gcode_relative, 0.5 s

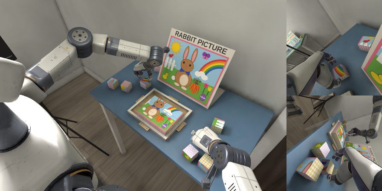R 498 -274 916, 53 -2 -85, 4 100 0, 53, tips 15 13 124, 24 81 125, 6 81 125, -10 40 66, -21 39 60. L 632 186 915, 0 0 -100, -1 -100 0, 53, tips 15 -13 124, 24 -81 125, 6 -81 125, -10 -40 66, -21 -39 59. Base. Camera 127 -376 1588, 44 52 -73, 69 -72 -10

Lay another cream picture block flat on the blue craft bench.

T1 G91 G1 X4.8 Y0.1 Z-23.0 A0.0 B0.0 C0.5 S53.1
T2 G91 G1 X0.2 Y-0.1 Z-17.6 A0.1 B-0.5 C0.0 S53.8
